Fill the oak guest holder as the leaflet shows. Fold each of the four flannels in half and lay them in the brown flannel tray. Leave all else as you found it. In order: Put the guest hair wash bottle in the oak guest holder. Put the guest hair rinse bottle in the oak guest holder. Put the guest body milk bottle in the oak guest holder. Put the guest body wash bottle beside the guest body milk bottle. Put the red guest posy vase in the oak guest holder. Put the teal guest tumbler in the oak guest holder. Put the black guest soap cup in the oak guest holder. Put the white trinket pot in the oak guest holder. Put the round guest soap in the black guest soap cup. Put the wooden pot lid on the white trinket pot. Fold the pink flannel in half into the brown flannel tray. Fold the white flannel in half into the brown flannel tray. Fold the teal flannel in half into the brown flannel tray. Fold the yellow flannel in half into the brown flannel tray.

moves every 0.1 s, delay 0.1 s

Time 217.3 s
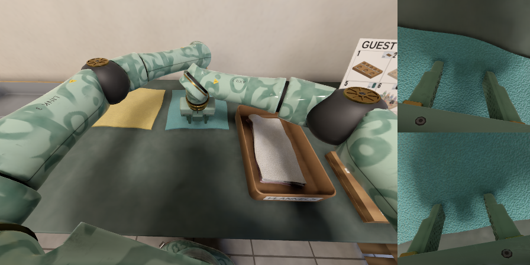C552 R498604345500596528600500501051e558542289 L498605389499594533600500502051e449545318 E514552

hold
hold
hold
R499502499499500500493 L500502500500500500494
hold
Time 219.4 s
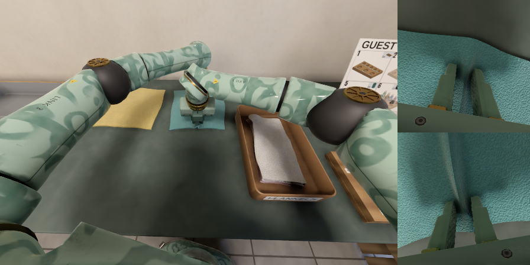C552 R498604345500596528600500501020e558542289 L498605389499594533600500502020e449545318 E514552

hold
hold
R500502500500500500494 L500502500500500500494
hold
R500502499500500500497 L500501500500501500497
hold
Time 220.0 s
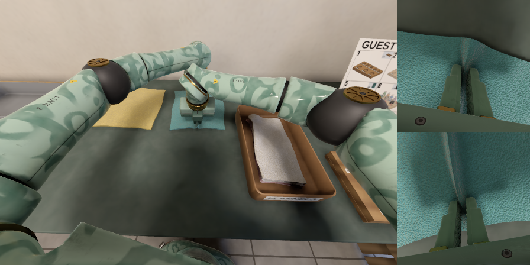C552 R498604345500596528600500501009e558542290 L498605389499594533600500502009e449545318 E514552

R500502500499500500497 L500502500500500500497
hold
hold
hold
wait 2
R500500499 L499498500
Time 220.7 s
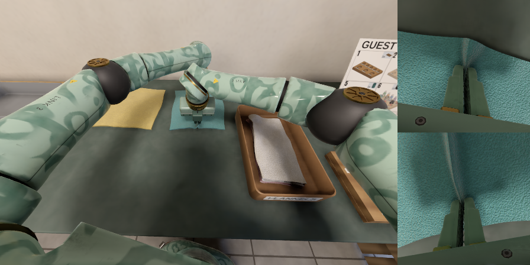C552 R498604345499596528600500501004e558542289 L498605389499594533600500502004e449545318 E514552

R500496499 L499495500
R501490499 L500489499500501500500
R501484499 L500483499
R500479499 L500478499
R500476499 L500475499
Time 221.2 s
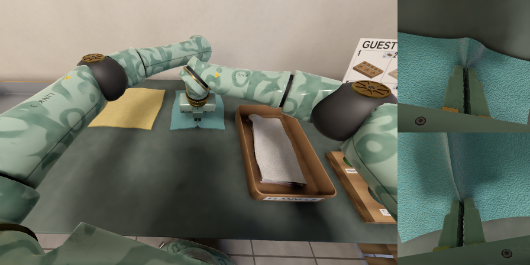C552 R498600345499596528600500502004e558539289 L498601388499594533600501501004e448542318 E514552

R500473499 L500473499499499500500
R501471499 L500472498e500483499
R501471499 L500471498
R501472498 L500471498
R500473498500500499500 L500473498500500499500
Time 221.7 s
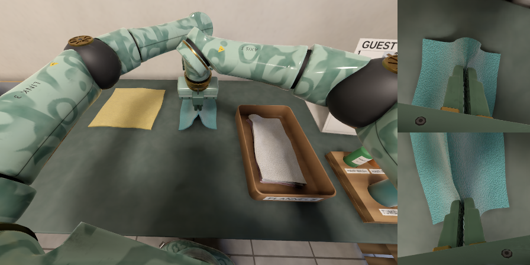C552 R499586345499596528600500501004e559530289 L498587388499595532600501502004e448535319 E514552

R501474498e499487498 L501474498
R502476496500500499500 L502476496500500499500
R506477494500500498500 L506477493500500498500
R511478488500500495500 L511477488500500496500
R516477484500501493500 L517477483500501493500
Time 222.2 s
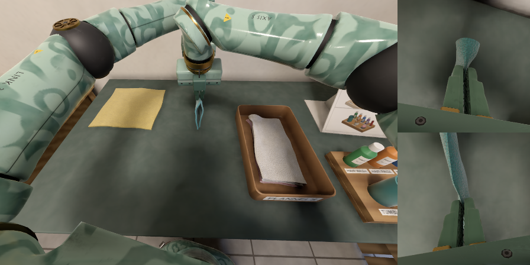C552 R500572343502596528600498502004e560523288 L500573386501595532600498502004e447529318 E514552

R520478480500501492500 L521478480500501491500
R522480478500501491500 L523481478500501491500
R523485478499501491500 L523485478500501491500
R522489479499501491500 L524489479500501491500
R522492480499501491500 L524492480499501491500
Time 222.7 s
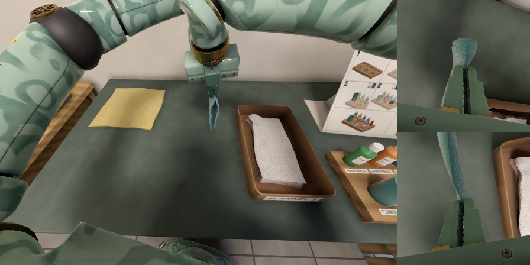C552 R510563333515595528599485500004e566511284 L510564377514593533599485500004e443524318 E514552

R524495481500501491500e513489493 L525495480499501492500
R526496480500501491500 L527496480500501492500e502499500
R528496479499501491500 L529496479500501491500e503498500
R529496478499501491500 L530496478500501491500
R529497478499501491500 L530497478500501491500
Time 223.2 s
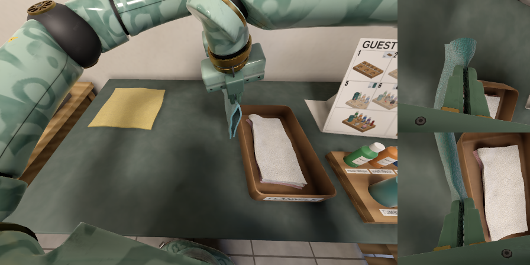C552 R525559322531591527595468499004e574504280 L525561365530590532595468499004e444523318 E514552

R528497480500501491500 L529498480500501491500
R526497482500501492500 L526498482500501492500
R522498484499501493500 L523497484500501493500
R518498486499501494500 L520497486500501494500
R513499490 L514499490500501496500
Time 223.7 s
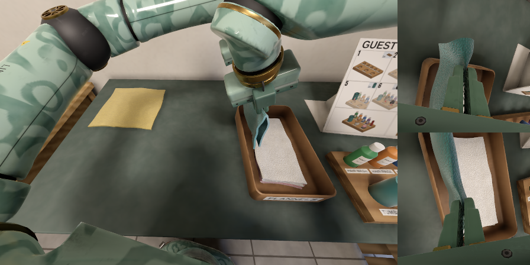C552 R538558312543586527590456498004e581497274 L539560356542585531590456498004e448524318 E514552

R509499493500500497500 L508499493500501497500
L504499496500500498500
hold
hold
hold
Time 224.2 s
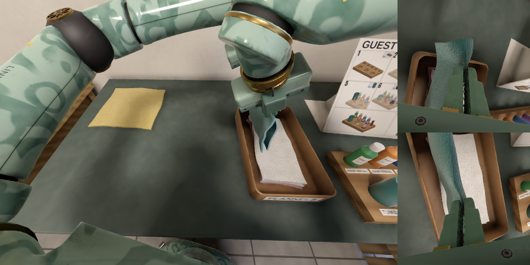C552 R542558310546585526588453498004e583496272 L543559353545583531588453498004e449525318 E514552

hold
B499496500
B496486500
B492474500
B489464500
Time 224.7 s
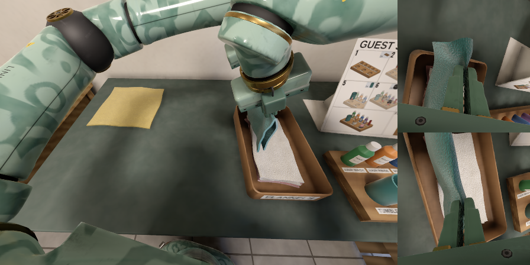C552 R542558310547585526588452498004e582496272 L543560353546583531588453498004e448525318 E514552

B487457499
B486454500
B486454500
R500499499 B488458500
B490467500
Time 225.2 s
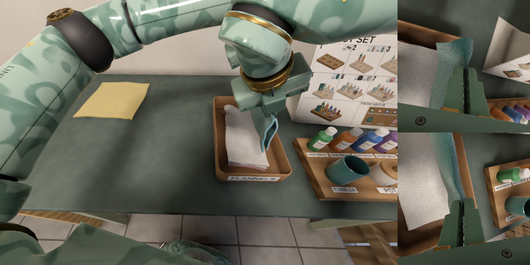C552 R541558310546585526588453498004e580496274 L543560353545584531588453498004e447525319 E514552

B493478500
B497490500
hold
hold
hold
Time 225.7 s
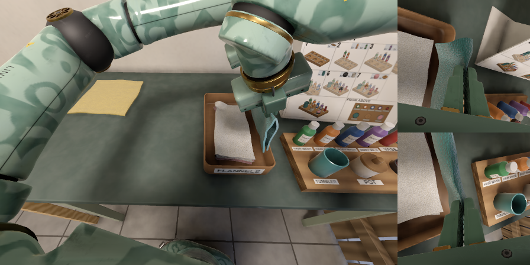C552 R542558310546585526588453498004e583496272 L543560353545584531588453498004e449525317 E514552

hold
hold
hold
hold
hold
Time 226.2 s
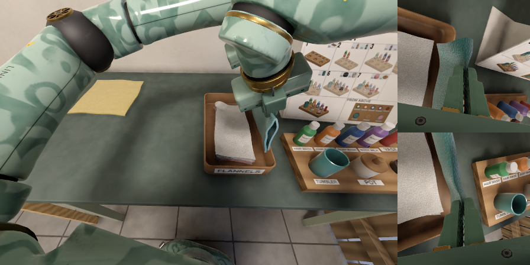C552 R542558310546585526588453498004e583496272 L543560353545584531588453498004e449525317 E514552

hold
hold
hold
hold
hold
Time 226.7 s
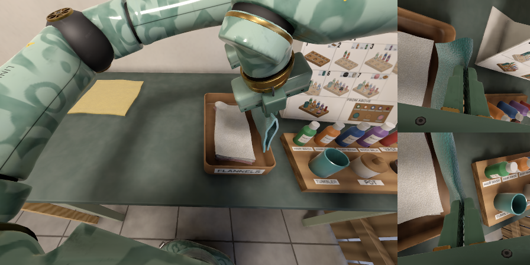C552 R542558310546585526588453498004e583496272 L543560353545584531588453498004e449525317 E514552

hold
hold
hold
hold
hold
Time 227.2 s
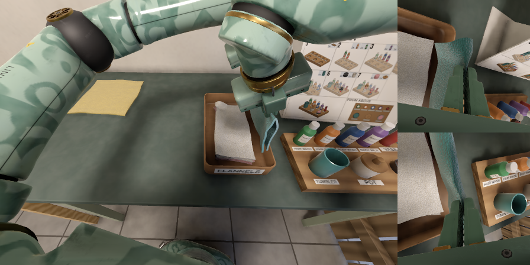C552 R542558310546585526588453498004e583496272 L543560353545584531588453498004e449525317 E514552

hold
hold
hold
hold
hold
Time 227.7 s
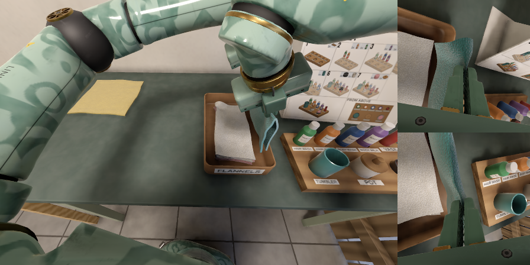C552 R542558310546585526588453498004e583496272 L543560353545584531588453498004e449525318 E514552

hold
hold
hold
hold
hold
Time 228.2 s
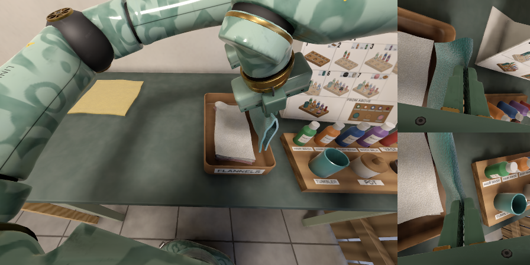C552 R542558310546585526588453498004e583496272 L543560353545584531588453498004e449525318 E514552

hold
hold
hold
hold
hold
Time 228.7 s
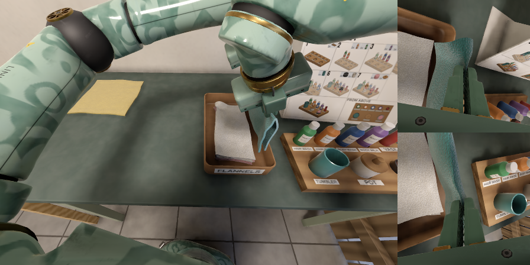C552 R542558310546585526588453498004e583496272 L543560353545584531588453498004e449525318 E514552

hold
hold
hold
hold
hold
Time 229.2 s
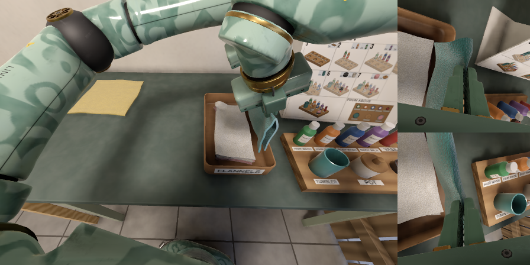C552 R542558310546585526588453498004e583496272 L543560353545584531588453498004e449525318 E514552

hold
hold
hold
hold
hold
hold
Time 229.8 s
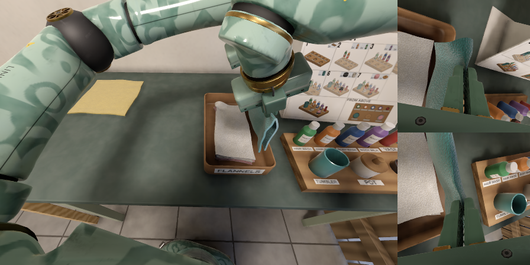C552 R542558310546585526588453498004e583496272 L543560353545584531588453498004e449525318 E514552

R500500499 L500500499
R500503499 L500503499
R501507499 L501507499
R501512499500500500500 L501513499
R501517499 L502517499
R501519499 L501518500
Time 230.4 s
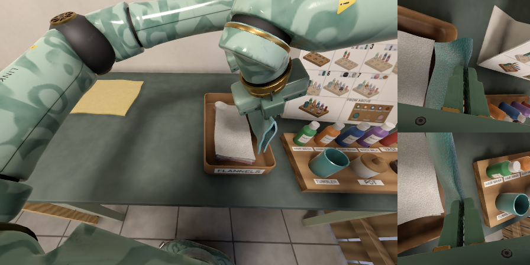C552 R542561310546585526588453498004e583497273 L543563353545584531588453498004e449527318 E514552

R500519499 L501518499
R498516499 L498516499
R496514499 L495514499
R492513499 L492513500
R490512499 L490512500
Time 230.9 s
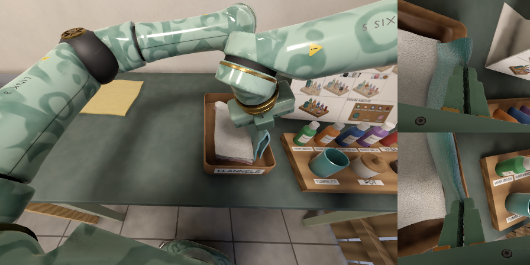C552 R541571310546585526588453498004e582503276 L542572353545584531588453498004e448532318 E514552

R488510499 L488511500
R487509500 L487509500
R486508500 L487508500
R486508500 L486508500
R487508500 L487509499
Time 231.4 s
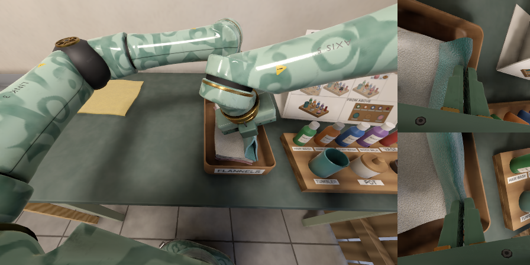C552 R535576310546585526588453498004e576506280 L536578353545583531588453498004e441536319 E514552

R489509499e492510507 L489509500
R490510499 L490509500
R491509500 L491509500
R492506500 L492506499
R494505499 L494504499
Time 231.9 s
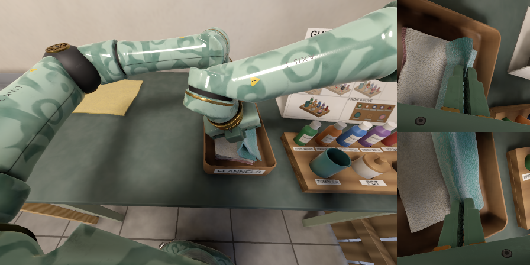C552 R529580309546585526588453498004e571510283 L530582353545584531588453498004e435538318 E514552

L498502500
hold
hold
hold
hold
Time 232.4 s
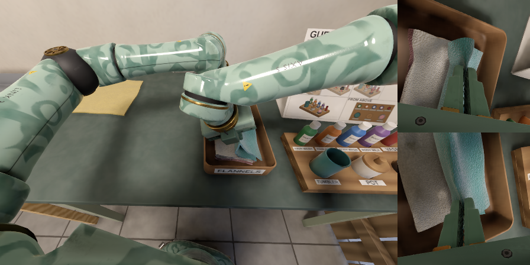C552 R528582310546585526588453498004e569511284 L529583353545584531588453498004e434539319 E514552

hold
hold
L499499499
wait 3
R498501499 L498501500
R496503499 L496503500
R493506500 L494505500e495500498
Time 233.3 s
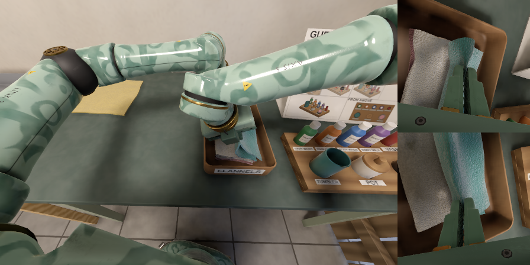C552 R527582310546585526588453498004e569511284 L528584353545584531588453498004e433539319 E514552

R491507500 L492507500
R490508499 L490508500
R490510500 L489511500
R490509501 L490509501
R490508500 L491508500
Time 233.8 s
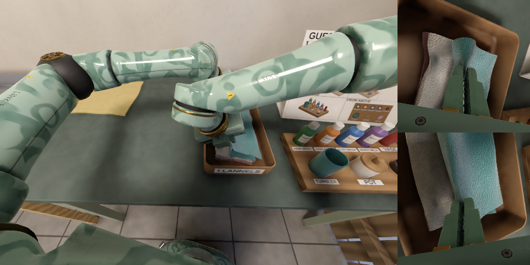C552 R523587310546585526588453498004e564515286 L524589354545584531588453498004e429542318 E514552

R490507499 L491507500
R490508499 L490508500
R491508500 L491507499
R492507500 L491507499
R493505499 L493505500
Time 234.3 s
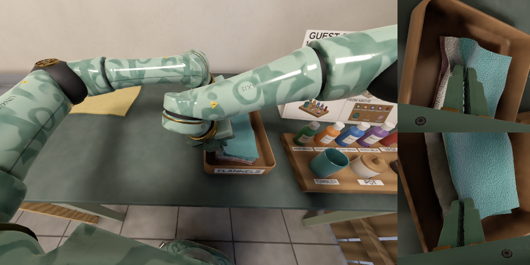C552 R518592310546585526588453498004e559518287 L519593354545583531588453498004e425545317 E514552

R495503499 L495503500
L498501500
hold
hold
hold
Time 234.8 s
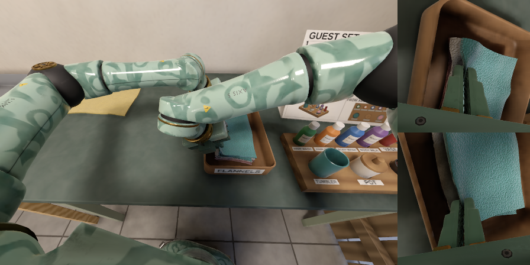C552 R516594311546585526588453498004e557519287 L517595354545584531588453498004e423546317 E514552

R499499499500501500510 L500499499501500500510
R499499499500501500509 L499498499501500500509
R499498499 L498497499
R499497500500500500506 L498497500500500500507
R498497500 L498497500
R498497500e501503501 L498497499500500500508
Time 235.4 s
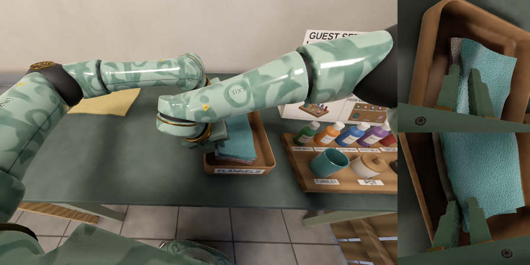C552 R516593310546585526588453497020e557519287 L517595354545583532588453497013e422545317 E514552

R498497499e501503501 L498497499
R498497499 L499497499
R498497499 L499496499
R498497499500500500503 L498497499
R498496499 L497497500
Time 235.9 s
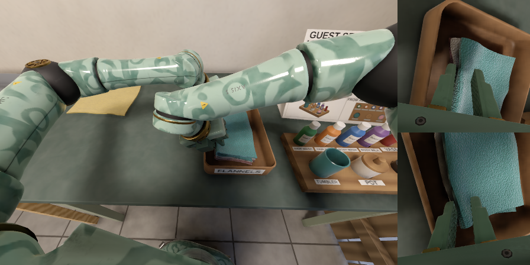C552 R514591310546585526588453497019e556519287 L516593354545583532588453497021e421544316 E514552

R497494500500500501500 L497495500500500501504
R495488500501500503500 L494488499500500503500
R492482501501500506506 L492482500500500506503
R489480501500500508500 L489479501501500508500
R488482503500500509505 L488481503501500509505
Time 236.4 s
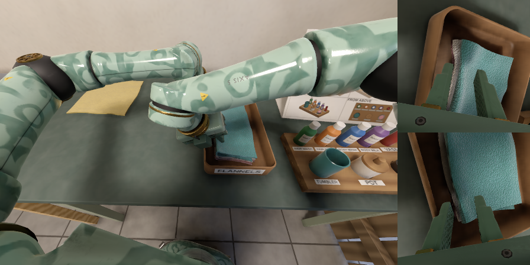C552 R512586310542587527590457497028e557516286 L513588354542585532590457497028e421540316 E514552

R487486509500500510500 L487485509500500510500
R487490516500500511507 L487490516500500511507
R486493526501501512500 L487493526500500512500
R485494534501501512508 L487494533501500513508
R485495540501501512500 L486494539501501513500
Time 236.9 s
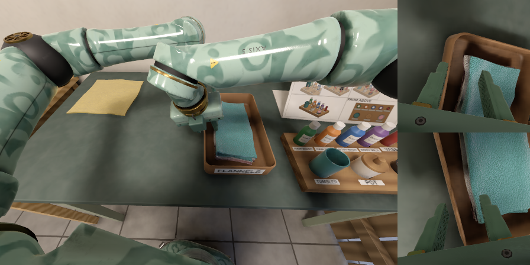C552 R505579317525593526597475496040e561517287 L506581361525591532597475497040e425533317 E514552

R485496542501501513506 L487495542501501512506
R487497541501501512500 L489495541501501511500
R489497536501501510500e491516503 L490496537501500510500
R491497527501500507500 L492497527501500508500
R494499518501500505500 L495498518502500505500
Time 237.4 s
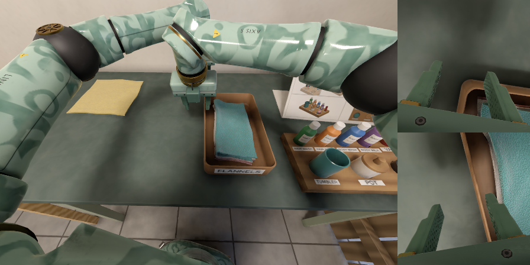C552 R498577338506596526600496494054e558524288 L500579382506595532600496495054e440530318 E514552

R497500509 L498498509
R499499503501500501503 L500499503501500501503
hold
L500499499500500500500
hold
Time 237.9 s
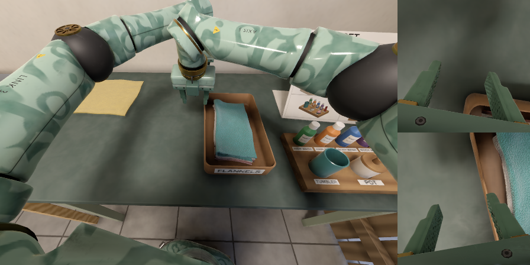C552 R496577343501596527600500494057e556526289 L498579387501594533600501495057e446531318 E514552

hold
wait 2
B500504500
B499511500
B499519500
B499527501
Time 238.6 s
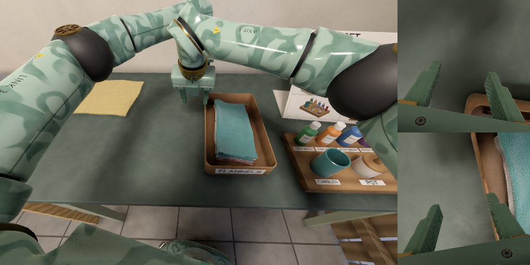C552 R496577343501596527600501494057e555526289 L498579387501594533600501495057e445531318 E514552

B498534501
R499500500 B497540500
B497546500
B497551501
B497555501
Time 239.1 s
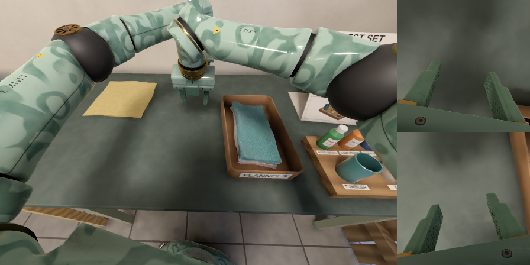C552 R496577344501596527600501494057e556527289 L498579387501594533600500495057e446531319 E514552

B497559501
B497561500
B496563500
B496563501
B496562501
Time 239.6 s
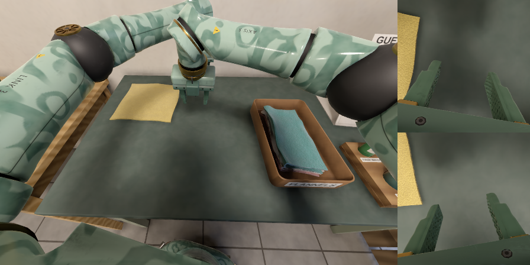C552 R496577343501596527600500494057e553527289 L498579387501594533600500495057e443531319 E514552

B497560501
B497557501
B497553501
B497549500
B498543500
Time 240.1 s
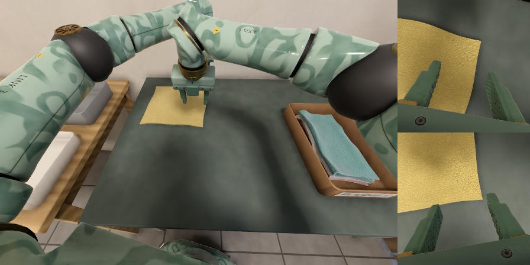C552 R496578343501596527600500494057e553526289 L498579387502594533600500495057e443531319 E514552

B498537501
B498530501
B499523500
B499515500
hold
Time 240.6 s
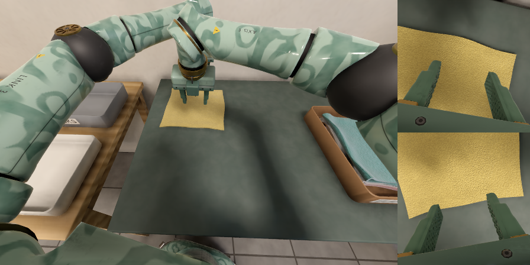C552 R496577343501596527600500494057e556526289 L499579387502594533600500495057e446531318 E514552

hold
hold
hold
hold
hold
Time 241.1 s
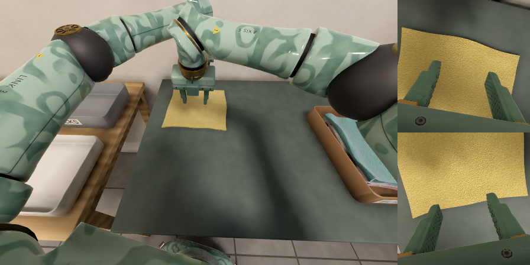C552 R496577343501596527600500494057e556526289 L498579387501594533600500495057e446531318 E514552

hold
R500505500 L500505500
R500512501 L500512501
R500521502 L501521502500501500500
R500527503 L502527503
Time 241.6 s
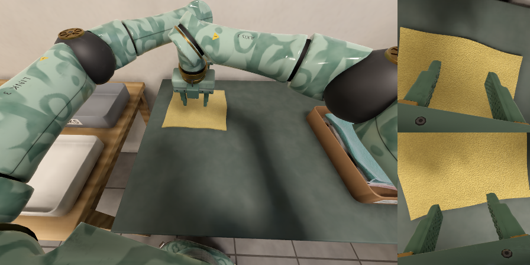C552 R496581344501596527600500494057e556528289 L498582387501594533600500495057e446532319 E514552

R500530503501501500500 L502531503500501500500
R500530503 L502530502
R500526501 L502526501500501500500
R500521500 L501520501
R500515500 L500515500
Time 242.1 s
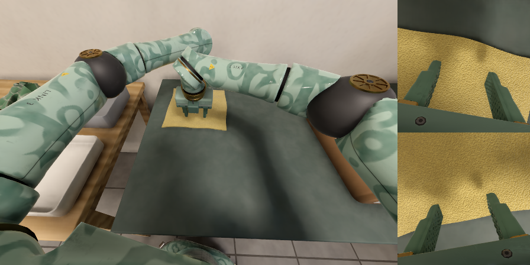C552 R496595345501596527600500493057e555537289 L499597389502595533600500493057e449540318 E514552

R500512499 L500512499
R500510499 L500509500
R500509499 L500509500
R500507499 L500508499
R499506499 L500506499
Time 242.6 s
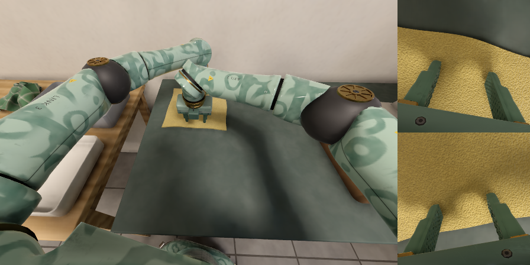C552 R496602346501596528600500493057e555541289 L499604389502595532600500493057e450544318 E514552

R500504500 L500503499
R500503499500500500497 L500502499500500500497
L500502500500500500509
hold
hold
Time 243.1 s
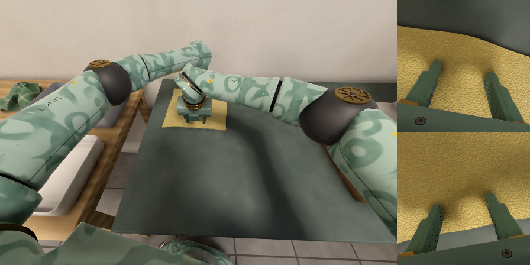C552 R496604346502596528600500493055e554542289 L499605389502594533600500493055e450545318 E514552

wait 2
R500502500499500500495 L500502500499500500495
hold
L500501500500500500497
hold
R500502500500500500493 L499502500500500500496
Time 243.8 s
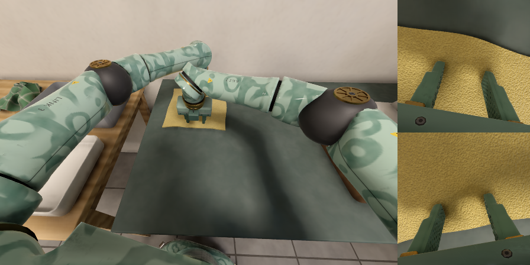C552 R496604346502596527600500493051e554542289 L500605389502595533600500493048e450545318 E514552

hold
hold
L499501500500500500497
R500502500500500500494 L499501500500500500493
hold
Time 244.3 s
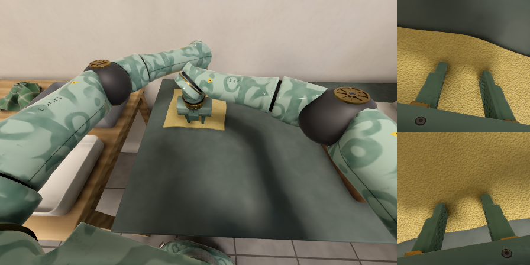C552 R496604346502596528600500493039e554542289 L499605389502594533600500493038e450545318 E514552

hold
hold
R500502500500501500493 L500502500500500500494
hold
R500502499500500500500
hold
